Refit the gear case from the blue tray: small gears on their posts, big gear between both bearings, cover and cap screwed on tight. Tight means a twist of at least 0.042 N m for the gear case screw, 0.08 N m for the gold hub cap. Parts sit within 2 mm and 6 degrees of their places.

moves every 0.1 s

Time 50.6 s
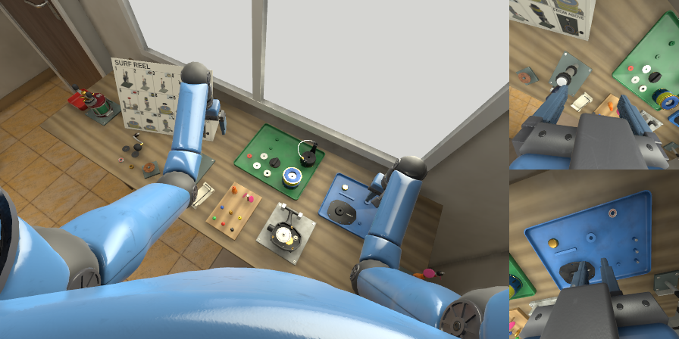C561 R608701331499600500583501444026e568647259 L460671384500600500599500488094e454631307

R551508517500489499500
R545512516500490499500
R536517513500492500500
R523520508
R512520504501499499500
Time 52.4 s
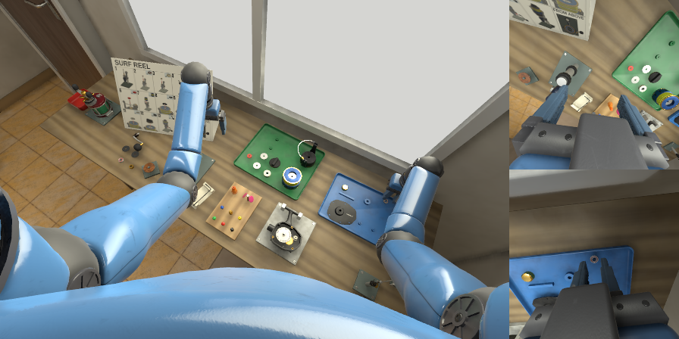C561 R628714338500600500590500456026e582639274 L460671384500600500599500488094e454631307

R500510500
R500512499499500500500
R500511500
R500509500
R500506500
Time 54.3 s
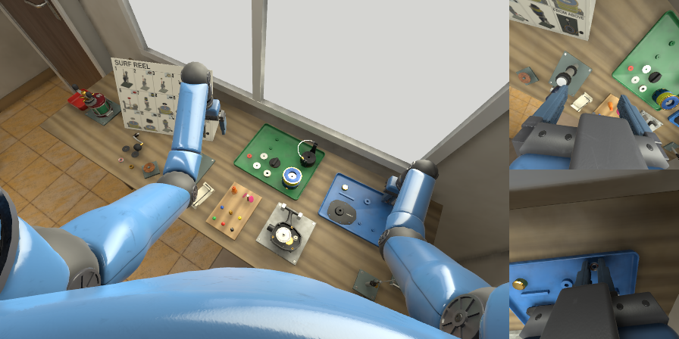C561 R628719338500600500590500456016e583638275 L460671384500600500599500488094e454631307

R496475498500498500500
R488469495500497500500
R476467492500497500500
R462472487500497500500
R452479483500496501500
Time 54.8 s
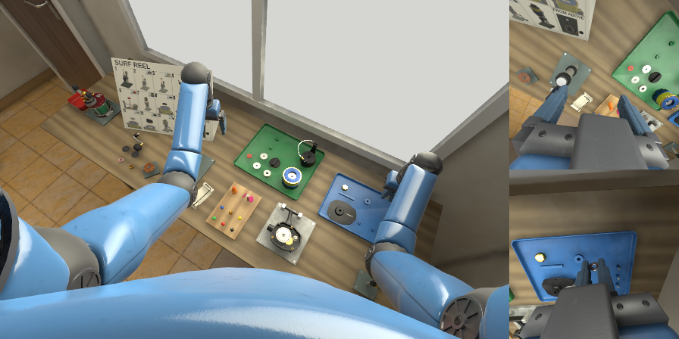C561 R618703334501600500592500460016e574644266 L460671384500600500599500488094e454631307

R447486482500496501500
R445492481499496501500
R444496480499496501500
R444498481500496501500
R444499481500496500500
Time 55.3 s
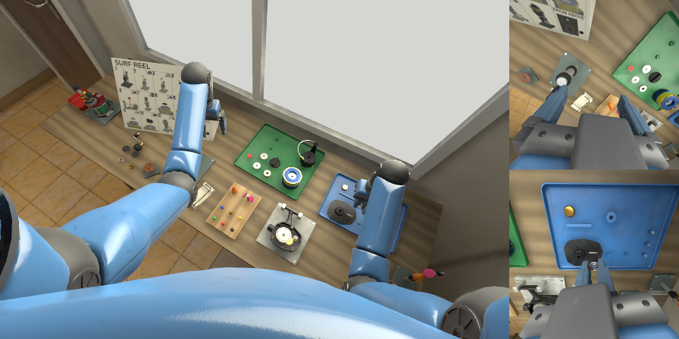C561 R588698324500600500595500468016e560650249 L460671384500600500599500488094e454631307

R444498481500496500500
R444498481500496501500
R444498481500496501500
R444498481500496501500
R444498481500496501500
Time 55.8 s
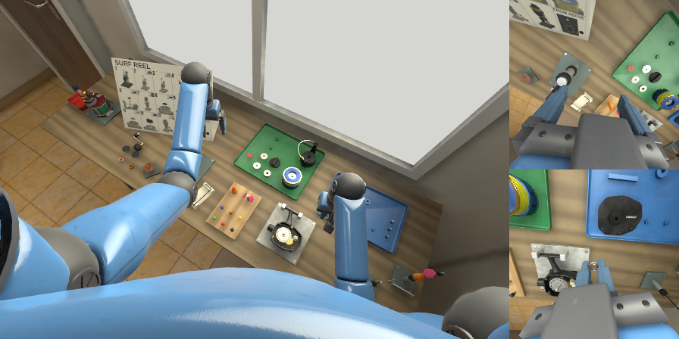C561 R558697313501600500597499475016e556650234 L460671384500600500599500488094e454631307

R444500481499496501500
R445502481499497501500
R451505483500498501500
R459508485500498501500
R471513490
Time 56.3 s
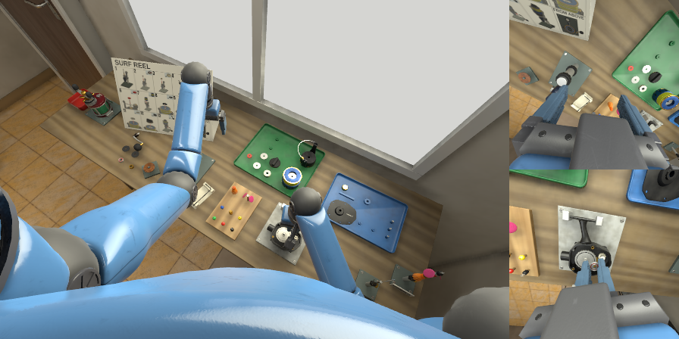C561 R531698303501600500598499480016e560650230 L460671384500600500599500488094e454631307

R483516495
R492514498
R498509499
hold
R500501500
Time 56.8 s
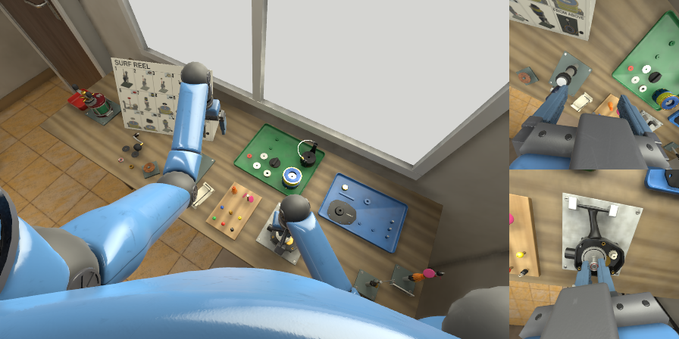C561 R526704302500600500598500481016e560650230 L460671384500600500599500488094e454631307

hold
hold
R500502500500505500500
R500504500500509500500
R500504500500502500500
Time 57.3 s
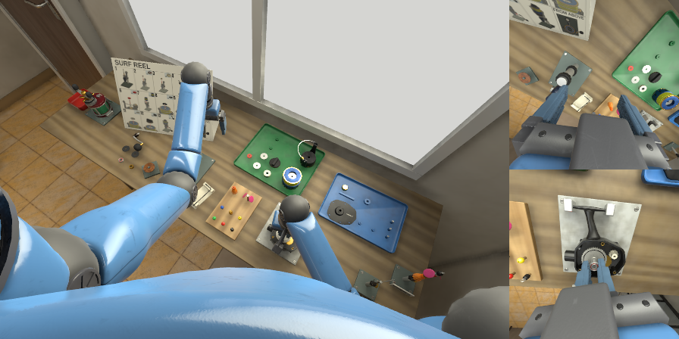C561 R526706302500600500596500474016e560650230 L460671384500600500599500488094e454631307

R500503500500492500500
R500501500500487500500
R500500499500488500500
R500500499500498500500
R500501500500507500500
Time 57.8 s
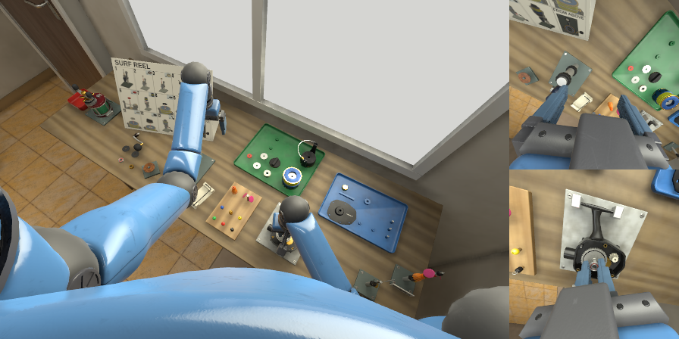C561 R526706302500600500599500486016e560650230 L460671384500600500599500488094e454631307

R500501500500507500500
R500502500
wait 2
R500501500
R500501500500500500510
R500500500500500500506
hold
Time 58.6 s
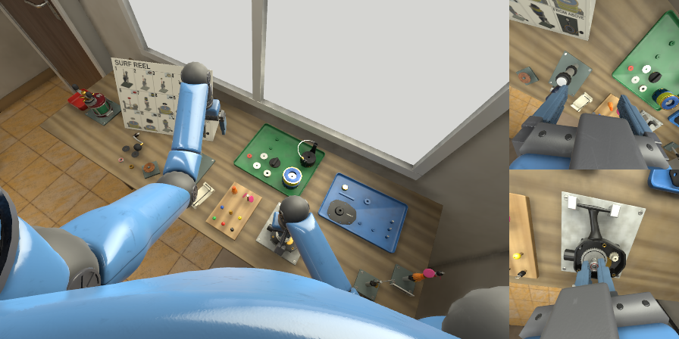C561 R526706302500600500598500481016e560650230 L460671384500600500599500488094e454631307

hold
hold
R500497500
R500494500500500500488
R500495500
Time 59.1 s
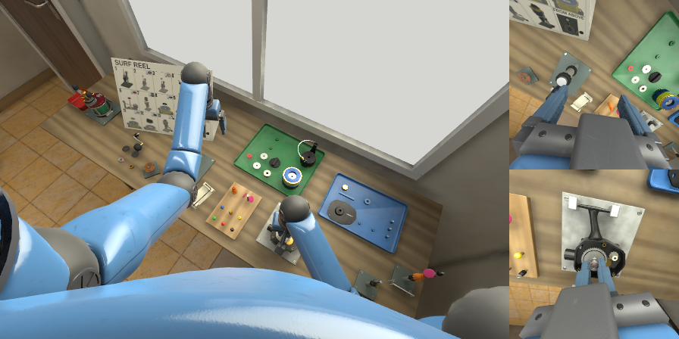C561 R526705302500600500598500481010e560650230 L460671384500600500599500488094e454631307

hold
hold
hold
R500503499
R500506499
R500507500
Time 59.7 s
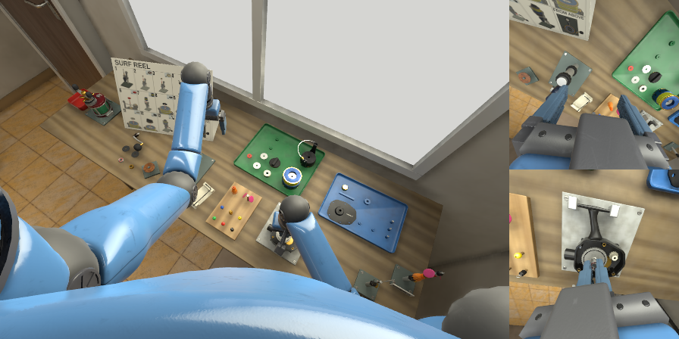C561 R526706302500600500598500481010e560650230 L460671384500600500599500488094e454631307

R500509500
R500511500
R500514500
R500516499
R500518499
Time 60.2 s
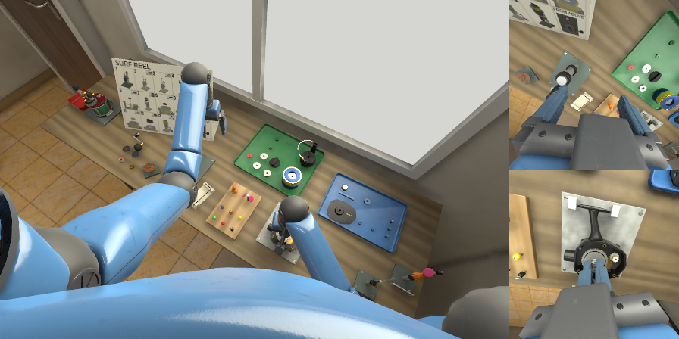C561 R526707303500600500598500481010e560650231 L460671385500600500599500488094e454631308

R500519499
R500518499
R500515499
hold
hold
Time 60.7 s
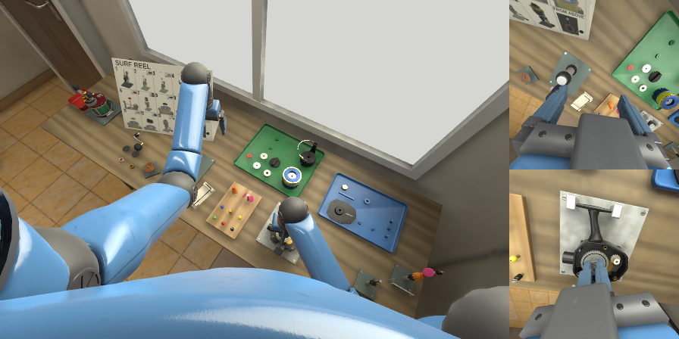C561 R526709303500600501598500481010e560650231 L460671385500600500599500488094e454631308

R500511499
R500507499
R500504499
R500500499500500501506
hold
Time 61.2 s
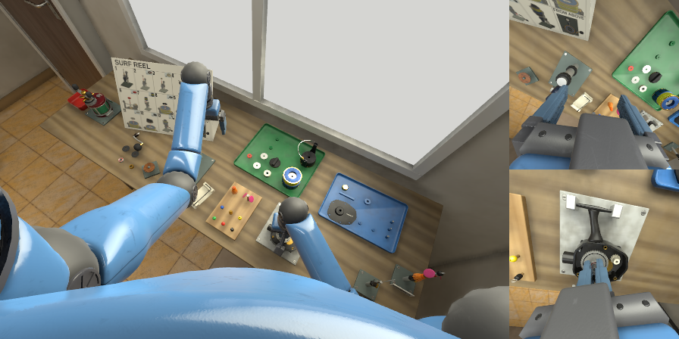C561 R526709302500600500598500481010e560650229 L460671384500600500599500488094e454631307

R500500499500500500500
hold
R500499500
R500495500
R501491501
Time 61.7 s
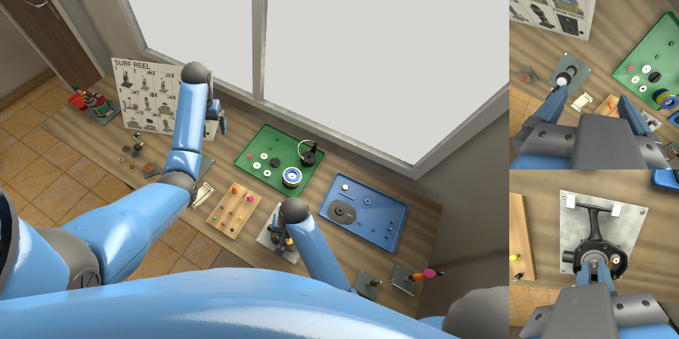C561 R526708302500600500598500481016e560650229 L460671384500600500599500488094e454631307

R506486503500499500500
R513483506501498499528
R526486511502498499500
R539491516503497499500
R546495519503497498500
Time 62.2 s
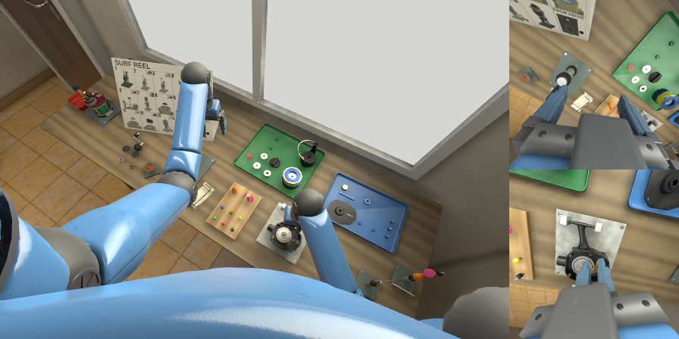C561 R537701307501600503599500485016e559650229 L460671384500600500599500488094e454631307

R549498521503497497500
R550500522503496497500
R550501521503496498500
R550504521502497498500
R549508521502497497500
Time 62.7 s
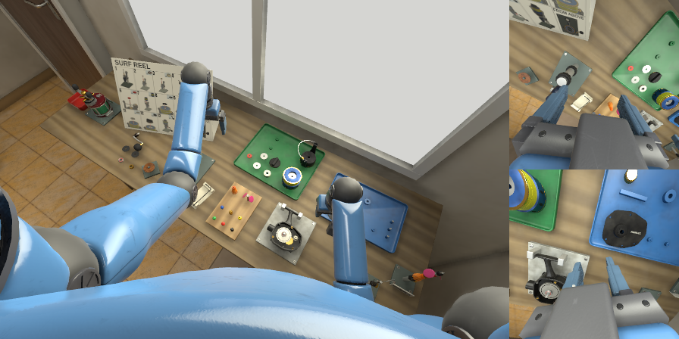C561 R562701317503600507600498491044e556650235 L460671384500600500599500488094e454631307

R543514519502497497500
R535518515502498498500
R523521509
R512521505
R504516502
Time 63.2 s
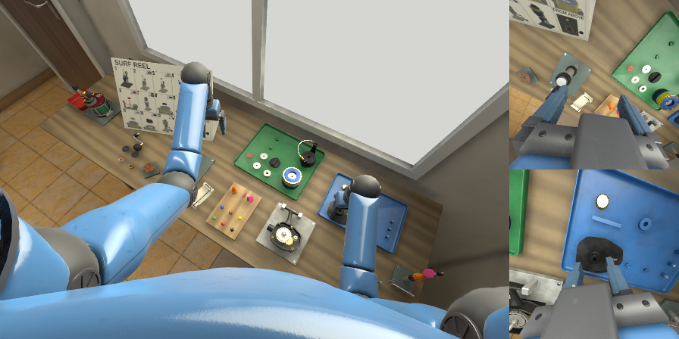C561 R580711325505599510600495494044e557650242 L460671384500600500599500488094e454631307

R501509500
R500504500
hold
hold
hold
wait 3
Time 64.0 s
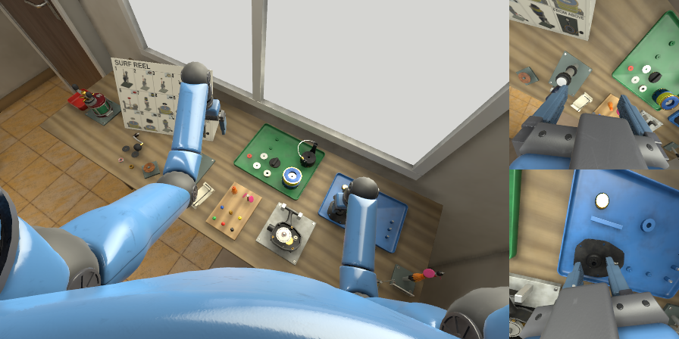C561 R581714326506599510600495494044e557650242 L460671384500600500599500488094e454631307

R500503500500499500500
R500507501
R500509501
R500508501
R500506501
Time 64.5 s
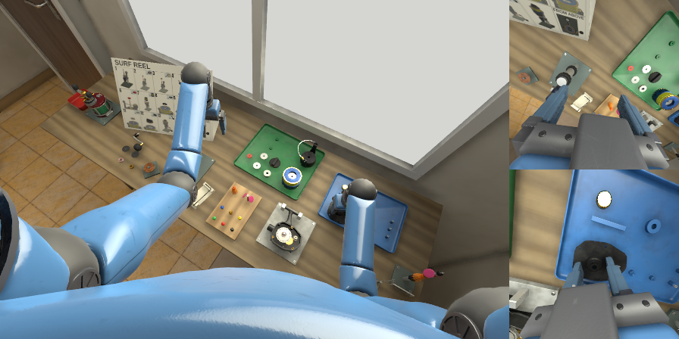C561 R581717326506599510600495495044e558650243 L460671384500600500599500488094e454631307

R500504500
R500503500
hold
hold
R500500499500500499460
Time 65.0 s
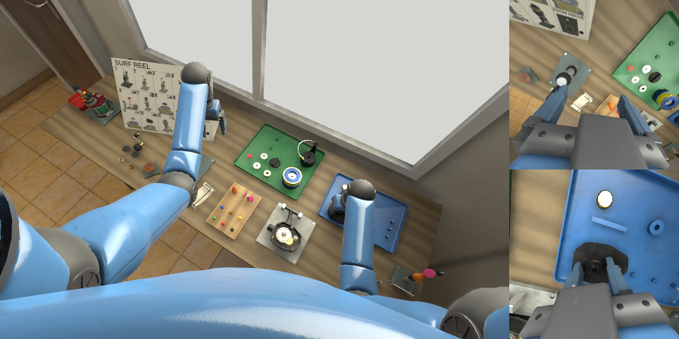C561 R581718326506599510600495495044e558650244 L460671384500600500599500488094e454631307

R500500499500500499460
R500500500501500500460
hold
R500499500500500500467
hold
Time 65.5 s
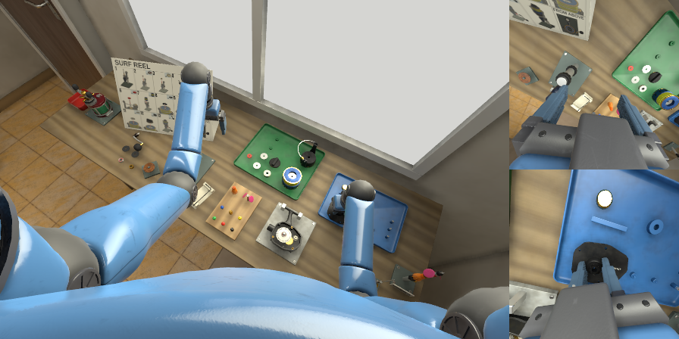C561 R581719326506599511600494495030e558650243 L460671384500600500599500488094e454631307

R500500500
hold
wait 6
R500495500
R500490500
R499482499499500501500
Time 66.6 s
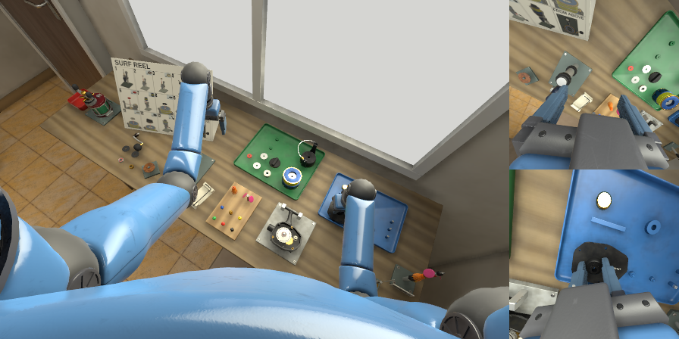C561 R581717326506599511600494495030e557650243 L460671384500600500599500488094e454631307

R497475498499501501500
R489469495499502501500
R478466490498502501500
R467471485497502501500
R460480482497502502500
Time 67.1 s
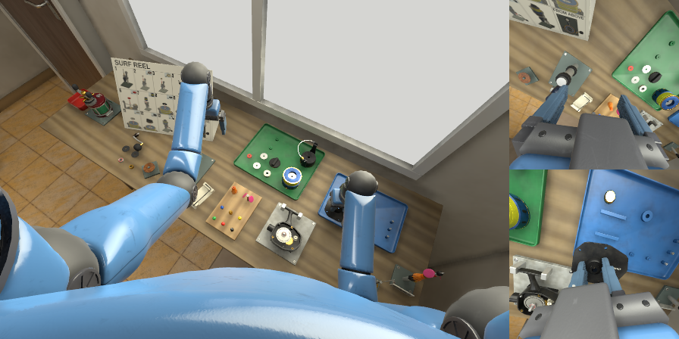C561 R572701322505600508600496492030e556650239 L460671384500600500599500488094e454631307

R456488481498502502500
R455493480498502502500
R454496479497502502500
R454498479497502502500
R454501480498502502500
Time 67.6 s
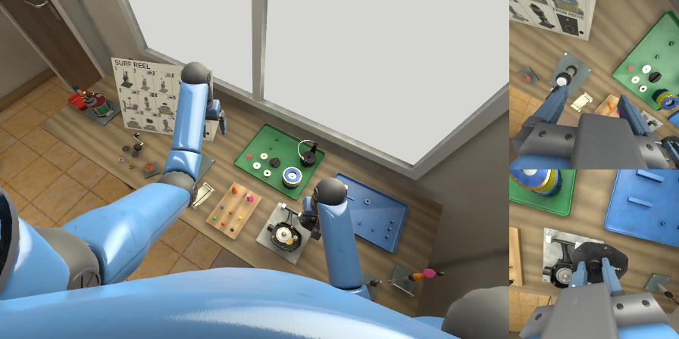C561 R550696312503600504599497488030e557650231 L460671384500600500599500488094e454631307

R454503480498502502500
R457507481498501502500
R463512483498501502500
R476518489
R490520496
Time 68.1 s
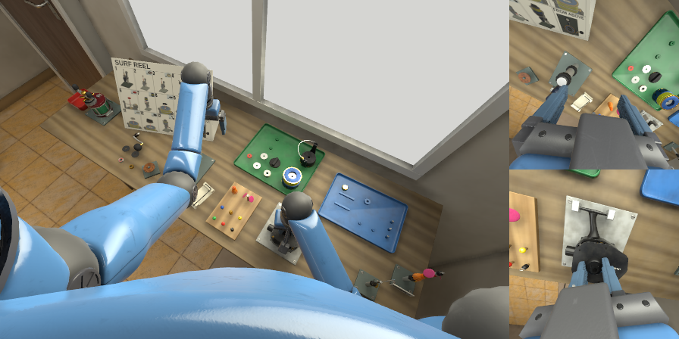C561 R527701302501600500599499486030e560650230 L460671384500600500599500488094e454631307

R497516499
R499510499
R500505500
hold
hold
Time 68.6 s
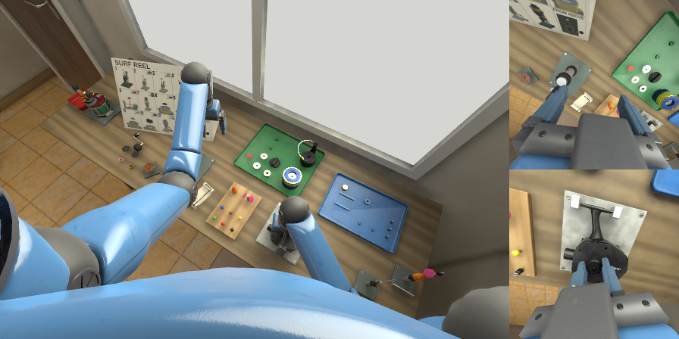C561 R526706302500600500599500486030e560650229 L460671384500600500599500488094e454631307

hold
R500501499
R501503499
R501504501
R500503502
R498502501
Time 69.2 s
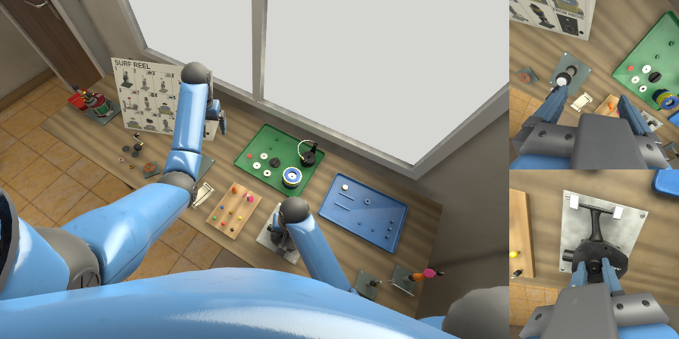C561 R526708302500600500599500486030e560650230 L460671384500600500599500488094e454631307

R498501500501499500500
R498501499
R499500498500501500500
R500500497
R502500498
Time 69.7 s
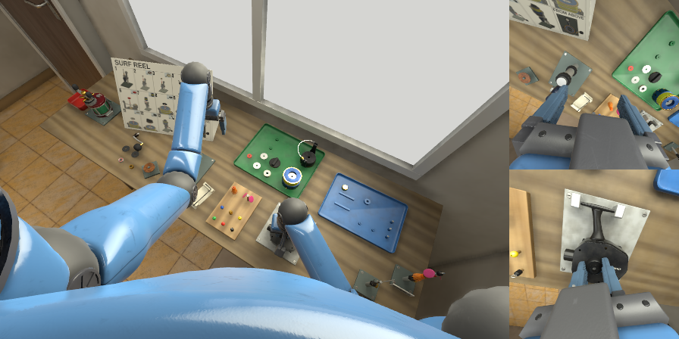C561 R526708302500600501599500485030e561650229 L460671384500600500599500488094e454631307

R502500499
R502501500
R501501501500499500500
R500500502
R499500501
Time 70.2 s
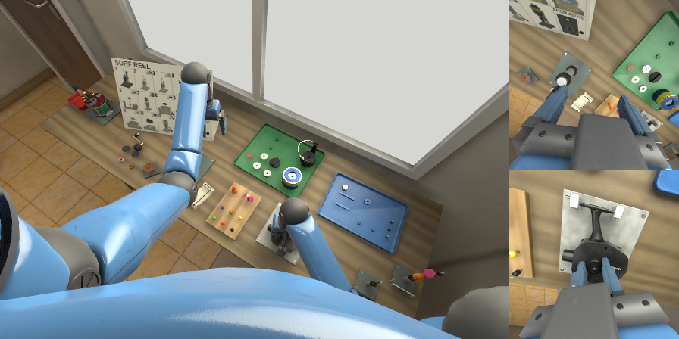C561 R526708302500600501599500486030e561650229 L460671384500600500599500488094e454631307

R499500500500501500500
hold
R499499499
hold
R500500499
R500501500
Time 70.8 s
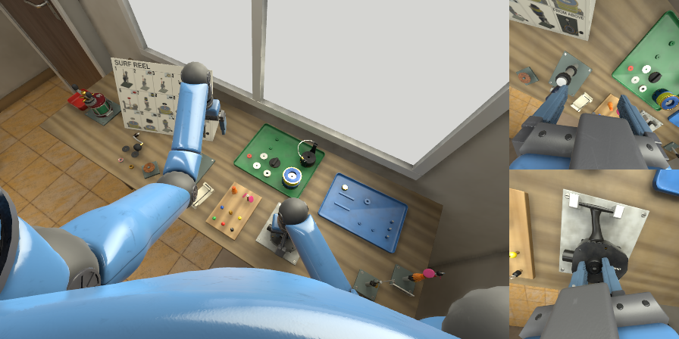C561 R526709302500600501599500485030e560650229 L460671384500600500599500488094e454631307

R500502500
hold
R500502500
hold
hold
R500501500
R500500500500500500511
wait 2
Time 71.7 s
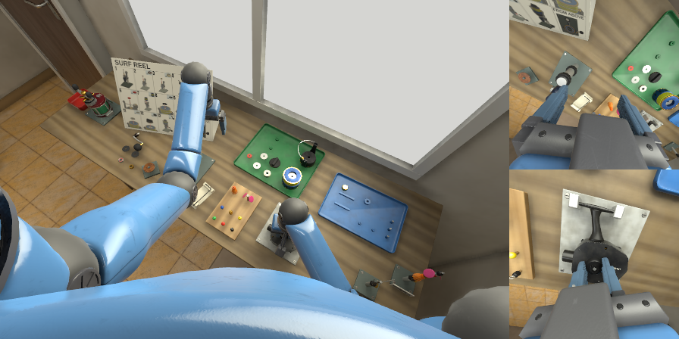C561 R526709302500600501599500485030e561650229 L460671384500600500599500488094e454631307

hold
hold
hold
R500499500
R500495500
R501490500500499500500
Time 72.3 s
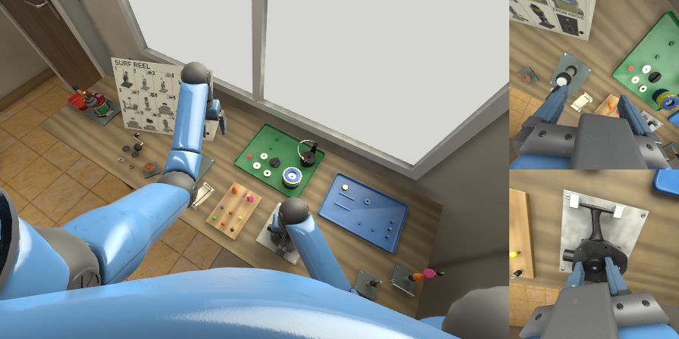C561 R526707302500600501599500486041e561650229 L460671384500600500599500488094e454631307

R506486499500495500500
R513483499500491500477
R527485500500489500500
R541490500500487500500
R549495500500484500500
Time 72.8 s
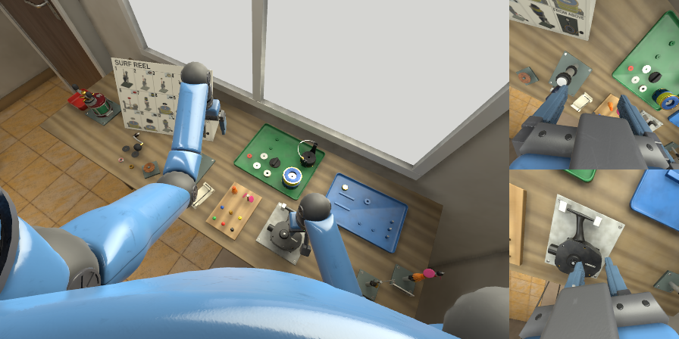C561 R541700302499600501600501506032e560649225 L460671384500600500599500488094e454631307

R552498499500483499500
R553499500500482499500
R554500500500481499500
R554501500500481498500
R553501500500481498500
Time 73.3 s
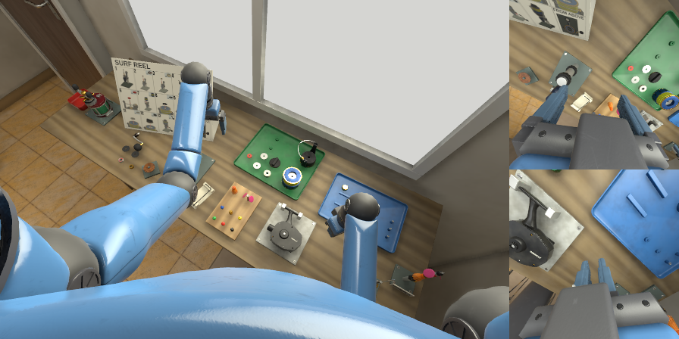C561 R570700302499600501592500540018e554649223 L460671384500600500599500488094e454631307

R554501500500481499500
R554501500499481499500
R554501500499481499500
R554502500500482499500
R554505500500484499500
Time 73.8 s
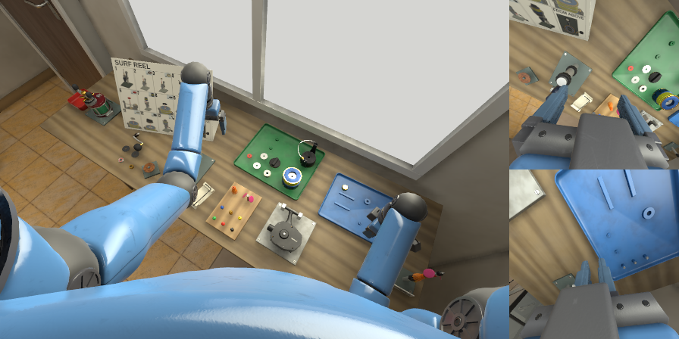C561 R596701302499600500574501567018e554650235 L460671384500600500599500488094e454631307

R552508501500486499500
R547512501500487499500
R539517500500490499500
R526520500500494499500
R513520500
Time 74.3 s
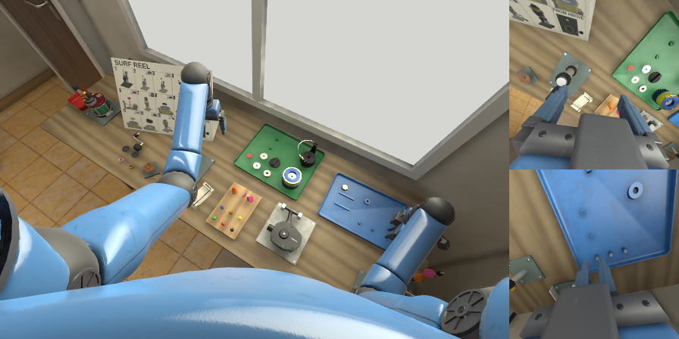C561 R619710302499600500559501581018e563650245 L460671384500600500599500488094e453631307

R505515500
R501509500
R500504500
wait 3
R500500500
hold
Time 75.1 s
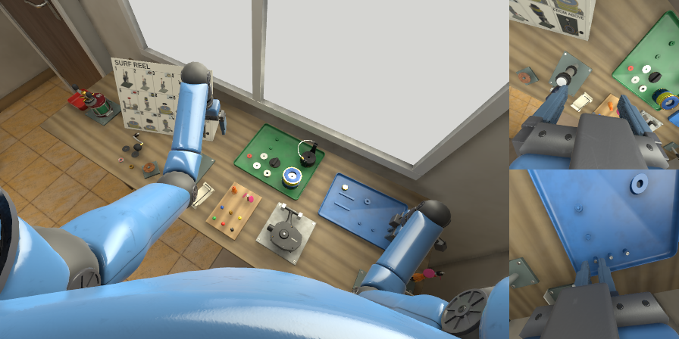C561 R620714302500600500559500581018e564650246 L460671384500600500599500488094e454631307

hold
R501503501
R502506502
R501507501
R500507500500500499500
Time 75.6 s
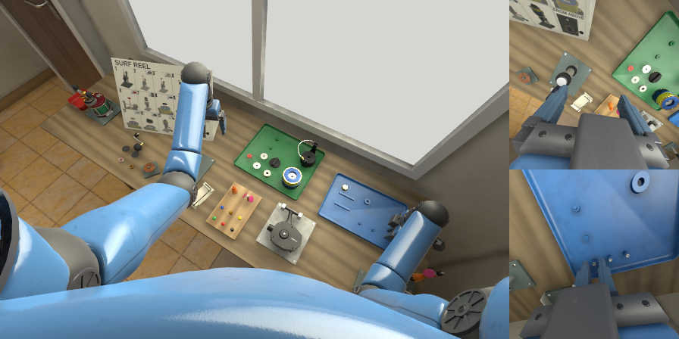C561 R620716303500600500559500581018e564650246 L460671384500600500599500488094e454631307

R500506499
R500504499
R500502500
R500501500
hold
R500500500
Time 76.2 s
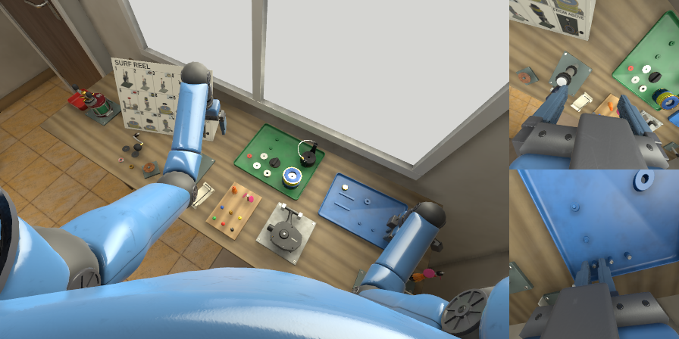C561 R620718303500600500559500581018e564650246 L460671384500600500599500488094e454631307

R500500500500500500482
hold
hold
hold
hold
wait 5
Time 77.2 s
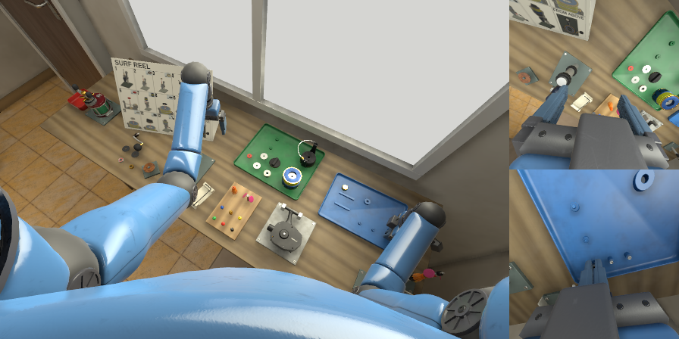C561 R620718303500600500559500581005e564650246 L460671384500600500599500488094e454631307

hold
hold
R500495500
R500490500500499500500
R498483500500494500500
R495476499500488500500
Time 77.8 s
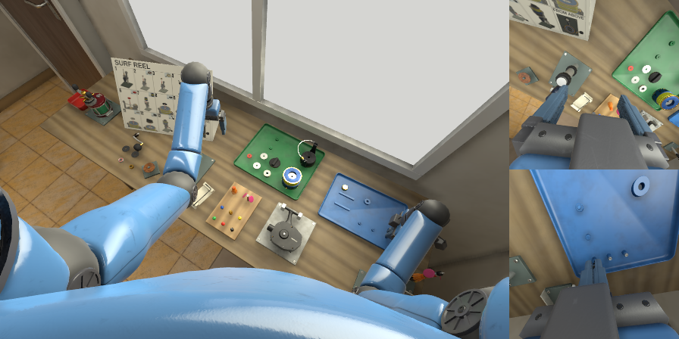C561 R620714303501600500555500583005e564650246 L460671384500600500599500488094e454631307

R485470499500483500500
R473468499500480501500
R460474499499477501500
R450481499499475500500
R445488499500474500500
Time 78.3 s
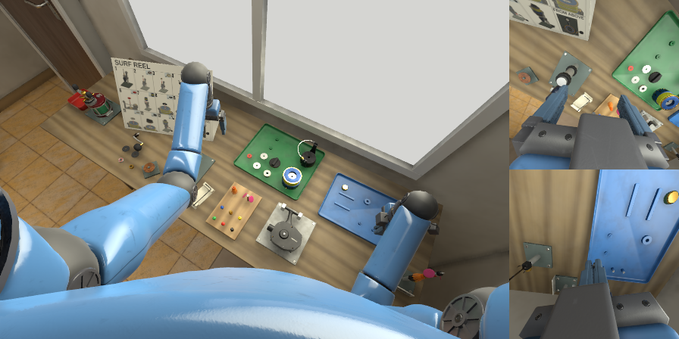C561 R600698302501600500514500599005e556650238 L460671384500600500599500488094e454631307

R444494498500472501500
R445498498500471501500
R445499499500471501500
R444499499500471501500
R444499499500470501500
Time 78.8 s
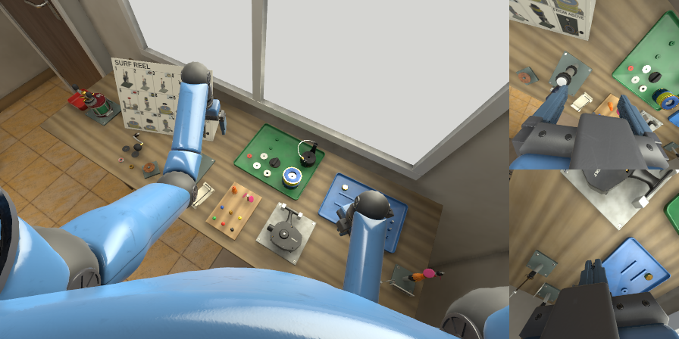C561 R569697301501600500459501591005e553649225 L460671384500600500599500488094e454631307

R444499499500471501500
R444499499500472501500
R444499498500473501500
R444500498500474501500
R443501499500476501500
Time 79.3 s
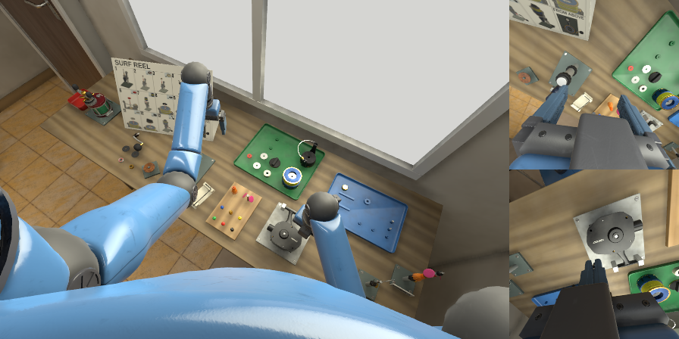C561 R539696300501600500419501559005e560649223 L460671384500600500599500488094e454631307

R444503499500479501500
R450506499499482501500
R458510500500485501500
R471515500500491501500
R485518499
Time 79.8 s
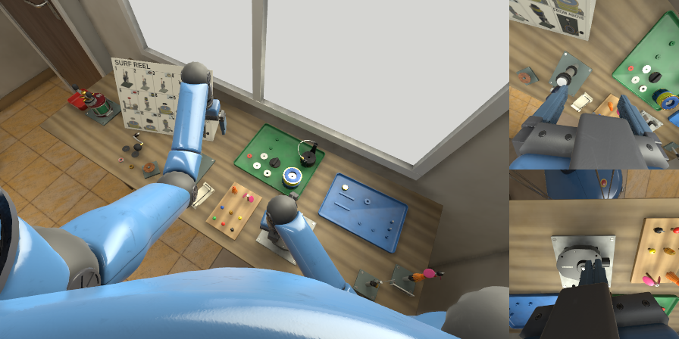C561 R517702300501600500407501536005e560650232 L460671384500600500599500488094e454631307

R494515500
R498510500
hold
hold
R500500500
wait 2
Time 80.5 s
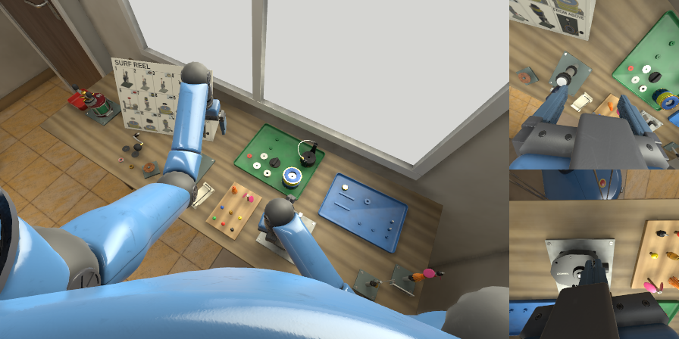C561 R516705300500600500407500536005e560650233 L460671384500600500599500488094e454631307

R500502500
R500504500
R500504500
R500503500
R500502500
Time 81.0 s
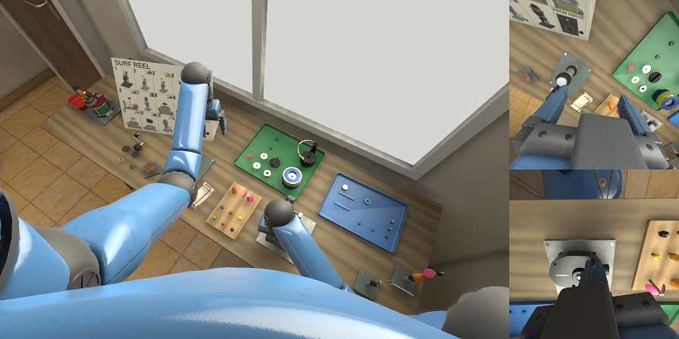C561 R516707300500600500407500536005e560650233 L460671384500600500599500488094e454631307

R500502500
R500502500
R500502500
R500501500
hold
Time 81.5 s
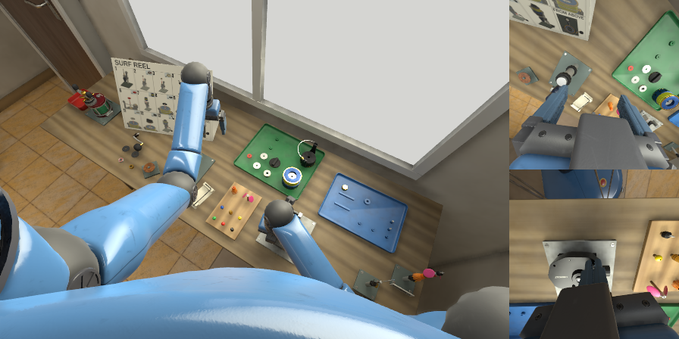C561 R516708300500600500407500536005e560650233 L460671384500600500599500488094e454631307

hold
R500500500
R500501500500503500500
R500501500500522500500
R500501500500543500500
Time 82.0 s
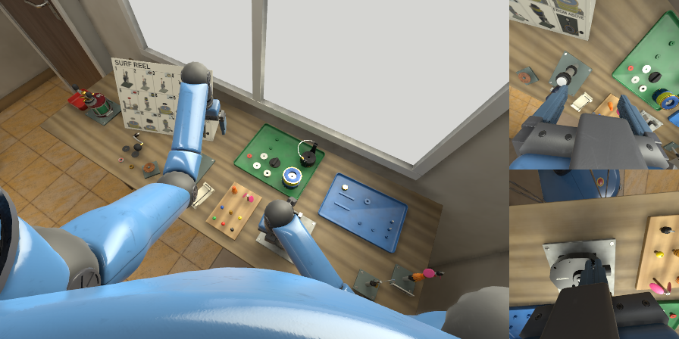C561 R517708300500600500413500549005e560650233 L460671384500600500599500488094e454631307

R500501500500552500500
R500501500500553500500
R500501500500554500500
R500501500500554500500
R500501500500554500500
